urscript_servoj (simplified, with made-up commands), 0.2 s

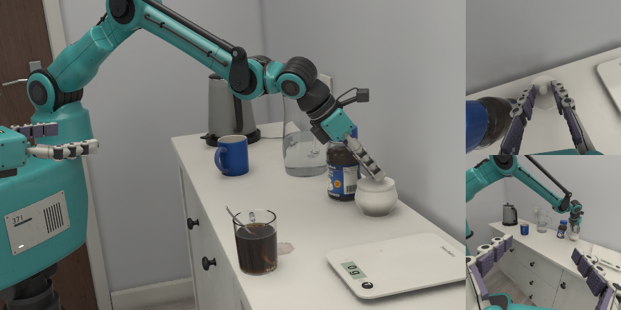R joints 30 29 151 82 109 94, 456 -145 1065, 18 97 -13, 97 -20 -12, 116. L joints 2 57 119 -23 62 43, 834 295 899, 46 36 -81, 63 -78 1, 34. Torso joints 130. Camera 1246 -821 1307, -54 79 -29, 84 54 -9
right: servoj([0.5199, 0.5119, 2.6316, 1.4318, 1.9001, 1.6456])
right: rq_move(0)
left: servoj([0.0388, 1.0023, 2.0767, -0.3957, 1.0754, 0.7434])
left: rq_move(180)
set_torso([0.130])

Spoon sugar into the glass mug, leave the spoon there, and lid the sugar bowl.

left: servoj([0.0369, 0.9917, 2.0757, -0.3969, 1.0769, 0.7451])
left: rq_move(160)
